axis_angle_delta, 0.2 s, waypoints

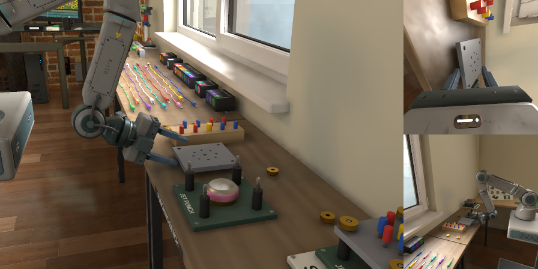R 514 9 42, 91 3 -42, 42 1 91, 52. Base. Camera 327 -883 428, 25 90 -35, 96 -26 2

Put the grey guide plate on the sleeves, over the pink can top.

position: 0.5 -0.1 -0.3; rotation: -0.12 0.20 0.97 0.2
base: 0.0 0.0 0.0
